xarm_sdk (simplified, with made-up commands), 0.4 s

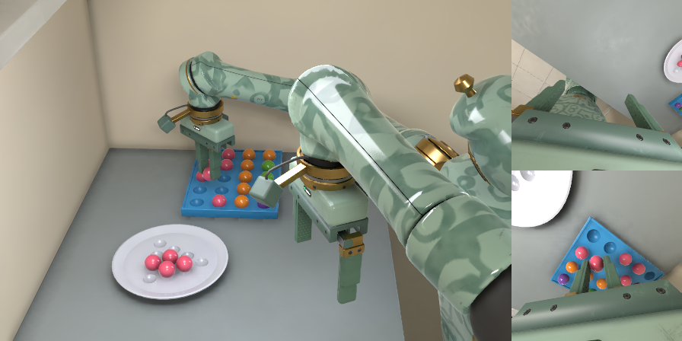R 384 -624 79, -1 -1 -100, 40 -92 1, 24. L 407 -66 282, 0 0 -100, 0 -100 0, 110. Base. Camera 704 502 813, -30 -79 -53, -93 36 -1
right.set_servo_cartesian([383.9, -624.0, 79.1, 179.4, 0.6, 23.8])
right.set_gripper_position(189)
left.set_servo_cartesian([406.8, -65.8, 281.9, -179.9, 0.1, 0.0])
left.set_gripper_position(850)
base.move(0.0, 0.0, 0.0)

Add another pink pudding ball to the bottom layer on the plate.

right.set_servo_cartesian([454.2, -545.4, 80.6, 179.6, 0.2, 28.1])
right.set_gripper_position(182)
left.set_servo_cartesian([406.7, -65.7, 281.9, -180.0, 0.0, 0.0])
